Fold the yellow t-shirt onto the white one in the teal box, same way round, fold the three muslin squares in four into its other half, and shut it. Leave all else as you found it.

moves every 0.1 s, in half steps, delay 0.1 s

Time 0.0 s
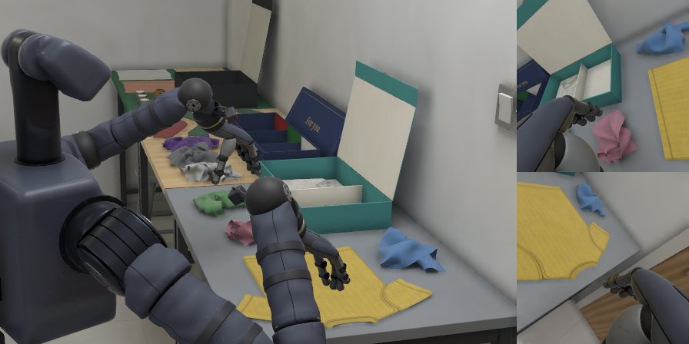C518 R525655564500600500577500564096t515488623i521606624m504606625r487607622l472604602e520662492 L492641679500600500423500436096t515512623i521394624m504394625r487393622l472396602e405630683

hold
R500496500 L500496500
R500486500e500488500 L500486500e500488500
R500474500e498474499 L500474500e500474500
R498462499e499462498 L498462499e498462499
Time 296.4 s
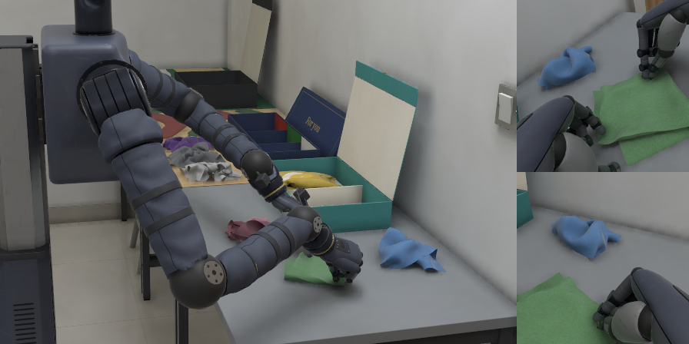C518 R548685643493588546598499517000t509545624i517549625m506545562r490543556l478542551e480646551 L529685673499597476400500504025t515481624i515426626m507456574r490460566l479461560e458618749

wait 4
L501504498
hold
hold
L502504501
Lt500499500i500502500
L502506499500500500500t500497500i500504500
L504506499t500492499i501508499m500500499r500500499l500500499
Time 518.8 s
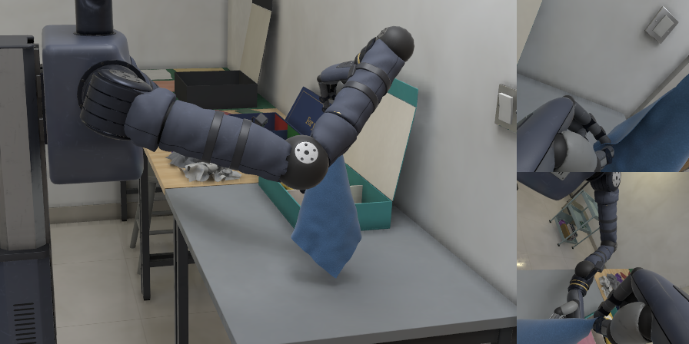C518 R541597651495594534421476556000t512541625i517552626m506545563r490543556l478542551e522601577 L538644662539534414409500458000t515460622i517446624m507455563r490457556l478458551e444625752

Lt501491497
hold
hold
hold
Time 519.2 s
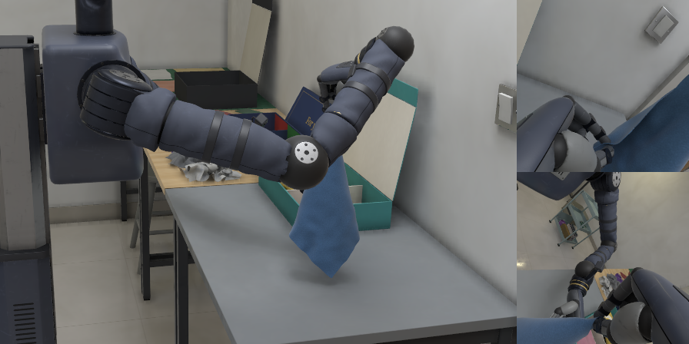C518 R541597651495594534421476556000t512541625i517552626m506545563r490543556l478542551e522601577 L538644662539534414409500458000t515460622i516446624m507455563r490457556l478458551e444625752

hold
hold
hold
Li502510496
hold
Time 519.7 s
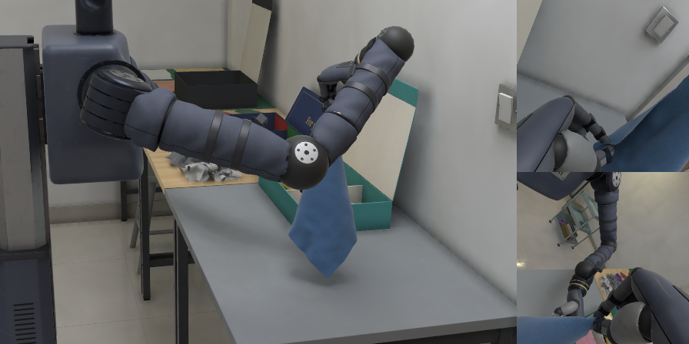C518 R541597651495594534421476556000t512541625i517552626m506545563r490543556l478542551e522601577 L538644662539534414409500458000t515460622i516446624m507455563r490457556l478458551e444625752

hold
hold
hold
hold
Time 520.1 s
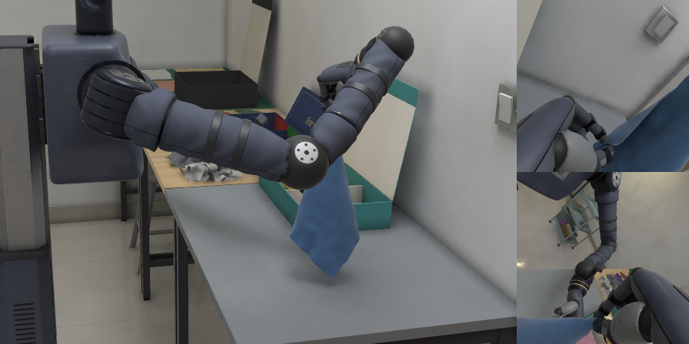C518 R541597651495594534421476556000t512541625i517552626m506545563r490543556l478542551e522601577 L538644662539534414409500458000t516460622i517446624m507455563r490457556l478458551e444625752

hold
hold
hold
hold
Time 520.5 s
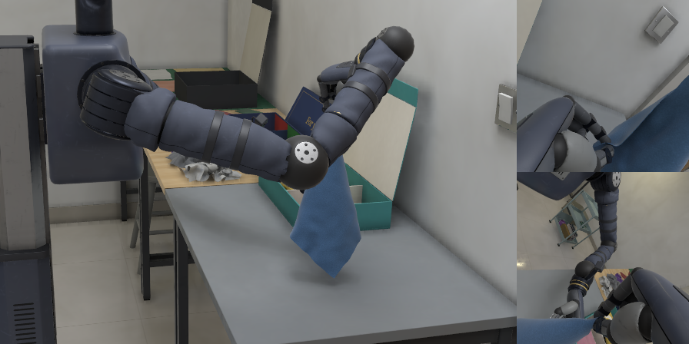C518 R541597651495594534421476556000t512541625i517552626m506545563r490543556l478542551e522601577 L538644662539534414409500458000t516459622i517446624m507455563r490457556l478458551e444625752

hold
hold
hold
hold
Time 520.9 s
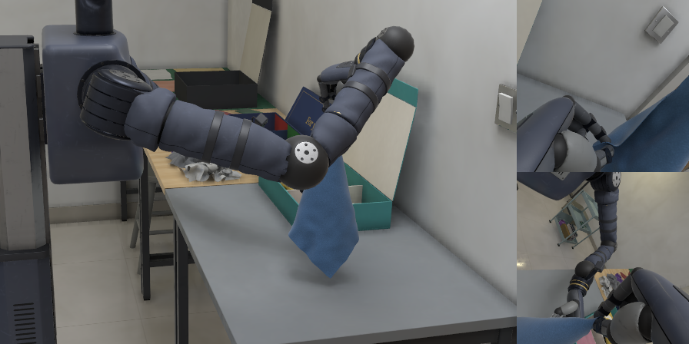C518 R541597651495594534421476556000t512541625i517552626m506545563r490543556l478542551e522601577 L538644662539534414409500458000t516459622i517446624m507455563r490457556l478458551e444625752

hold
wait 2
R501500498499508502500e500498487 L501498502504500499500
R504500495499516504500 L501494504508502500500
R507502490498524506500 L502490509513502500500
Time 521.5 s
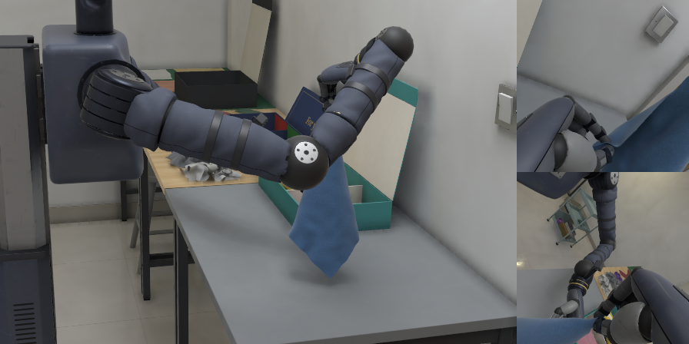C518 R542597651496594534424475560000t512541625i517552626m506545563r490543556l478542551e522601575 L538644663539536415409501459000t515459622i517446624m507455563r490457556l478458551e444623753

R508504488498530508500 L503488511516504501500
R510504488495532509500 L503486511518504501500
R510504488495532509500 L504484514518504501500
R510502488495534509500 L504486514518504501500
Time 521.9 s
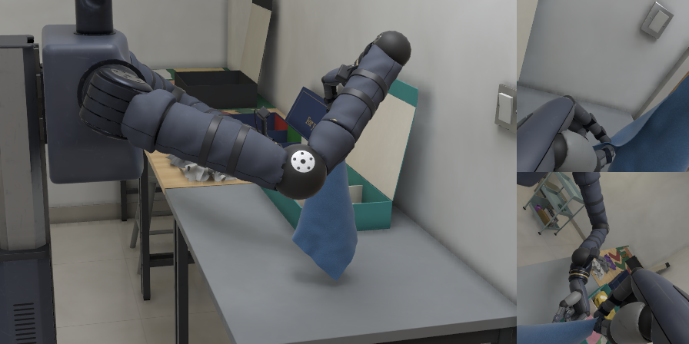C518 R544598649497595532441473576000t512541625i517552626m506545563r490543556l478542551e520604569 L539641666536547419408506462000t516459622i517446624m507455563r490457556l478458551e448615757

R510504488495534509500 L504484514518504501500
R510506488497534510500 L505482512518504501500
R512506489498534508500 L504484514518504501500
R512506489498534508500 L504484514520502502500
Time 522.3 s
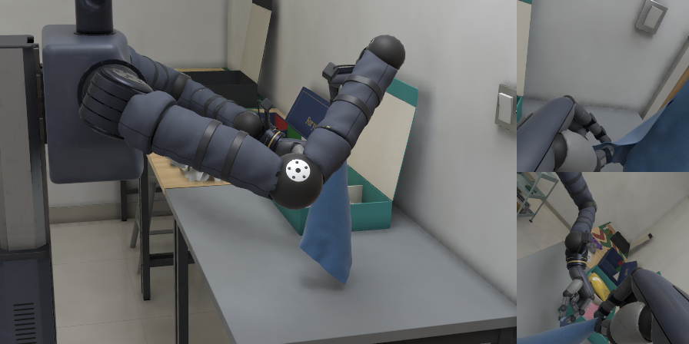C518 R546599646499596530465472589000t512541625i517552626m506545563r490543556l478542551e518606563 L540639669534558426407510465000t515459622i517446624m507455563r490457556l478458551e451607759

R512506489499532510500 L504482514520502502500e519454508
R512506489501532511500 L506480514518502501500e517454507
R512508489502534509500 L506480514518502501500
R512510489502534509500 L506478514521502500500
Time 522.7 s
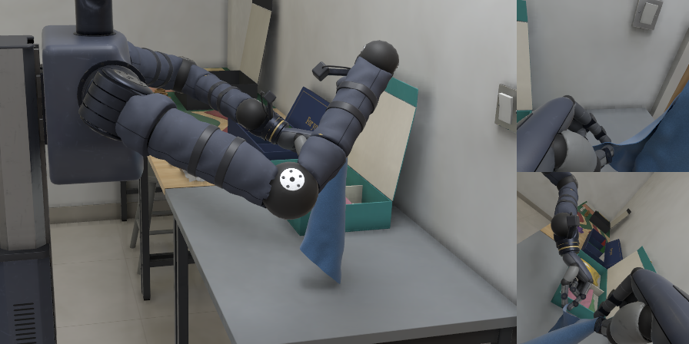C518 R549601644499596530489471595000t512540625i517552626m506545563r490543556l478542551e516609557 L541635672532568434406514468000t515459622i517446624m507455563r490457556l478458551e454598760

R514510490502532509500 L506478514521502500500
R514512490501532511500 L508478515518502501500
R514512490501534511500 L509478513518500501500
R516512490502534509500 L509476513521500500500
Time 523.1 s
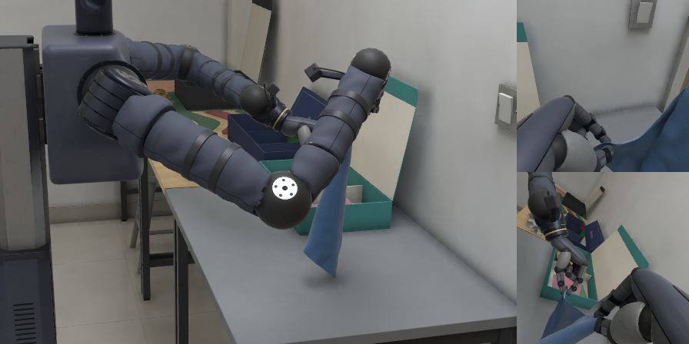C518 R552603642499595530515470594000t512540625i517552626m506545563r490543556l478542551e513611552 L543631676531577444406518471000t515459622i517446624m507455563r490457556l478458551e457591761

R516512490502534509500 L507476511521502500500
R511512491503534509500e488502478 L508478509520502502500
R511512491503534509500 L508478509518502501500
R511512491504534507500 L506478508519500499500e515464492
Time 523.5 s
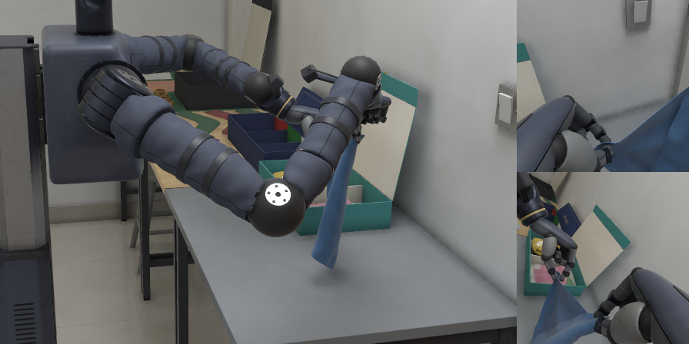C518 R555606640501595532540470587000t512540625i517552626m506545563r490543556l478542551e510612547 L544626679530584456405521475000t515459622i517446624m507455563r490457556l478458551e460584760

R511512493505532506500 L506478506519500499500
R509512492507532504500 L507478504517500499500
R509510492507534504500 L506480506517500499500
R509512492507534504500 L505480506519500499500
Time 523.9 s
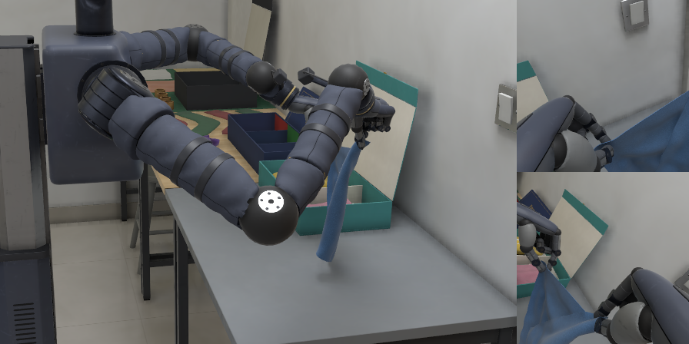C518 R557608638505593536561469573000t512540625i517552626m506545563r490543556l478542551e507614544 L546622680531589467406525478000t515459622i517446624m507455563r490457556l478458551e462578758

R508512494507534504500 L505476504517500499500
R508512494505534506500 L508478502517502499500
R508512494505534506500 L508478502518502497500
R508514494507534504500 L506478502517500499500
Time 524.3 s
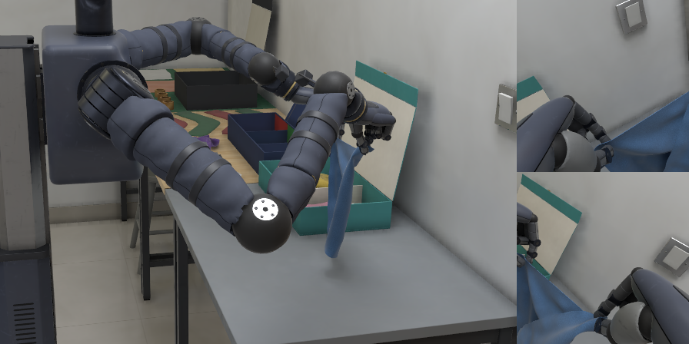C518 R559611637511592538578468553000t512540625i517552626m506545563r490543556l478542551e505617544 L547617681532592479406529483000t515459622i517446624m507455563r490457556l478458551e465573756

R507514496507534504500 L506478502517500499500
R505510497505528504500 L506482502515500498500
R502506499503520503500 L504488501511500499500
R501504498 L502494501
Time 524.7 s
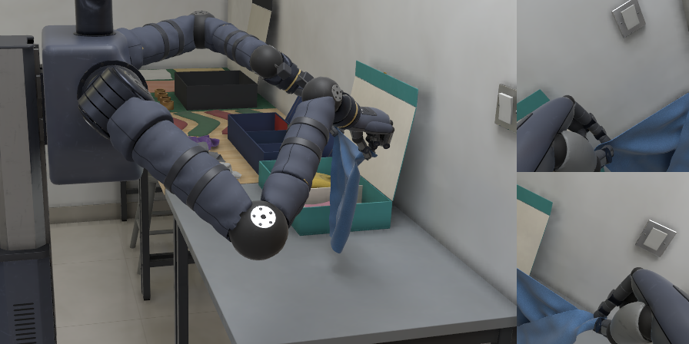C518 R561613636516590539588469535000t512540625i517552626m506545563r490543556l478542551e504621545 L548614682533594489406531486000t515459622i517446624m507455563r490457556l478458551e467569754

R500502500500504500500
hold
hold
hold
